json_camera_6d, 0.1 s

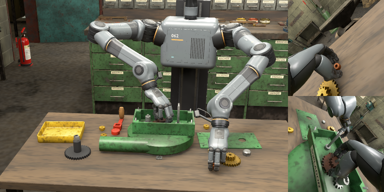R 74 98 1522, 0 93 38, 63 29 -72, 49, tips 17 14 124, 27 79 124, 6 79 125, -13 40 67. L 257 251 1356, 0 93 38, 17 -37 91, 33, tips 17 -22 123, 26 -72 124, 6 -72 124, -13 -40 65. Base. Camera 763, 0 -93 -38
{"right": {"position": [0.074, 0.098, 1.522], "rotation": [0.780, -0.233, 0.581, 0.626, 0.294, -0.722], "gripper": 0.049, "thumb": [0.017, 0.014, 0.124], "index": [0.027, 0.079, 0.124], "middle": [0.006, 0.079, 0.125], "ring": [-0.013, 0.040, 0.067]}, "left": {"position": [0.257, 0.251, 1.356], "rotation": [-0.986, -0.062, 0.154, 0.166, -0.370, 0.914], "gripper": 0.033, "thumb": [0.017, -0.022, 0.123], "index": [0.026, -0.072, 0.124], "middle": [0.006, -0.072, 0.124], "ring": [-0.013, -0.040, 0.065]}, "base": [0.000, 0.000, 0.000]}

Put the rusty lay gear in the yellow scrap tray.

{"right": {"position": [0.074, 0.098, 1.522], "rotation": [0.780, -0.232, 0.581, 0.626, 0.294, -0.722], "gripper": 0.040, "thumb": [0.017, 0.018, 0.123], "index": [0.027, 0.075, 0.124], "middle": [0.006, 0.075, 0.125], "ring": [-0.013, 0.040, 0.067]}, "left": {"position": [0.257, 0.238, 1.351], "rotation": [-0.986, -0.062, 0.154, 0.166, -0.370, 0.914], "gripper": 0.049, "thumb": [0.017, -0.014, 0.123], "index": [0.027, -0.079, 0.124], "middle": [0.006, -0.081, 0.124], "ring": [-0.013, -0.040, 0.066]}, "base": [0.000, 0.000, 0.000]}
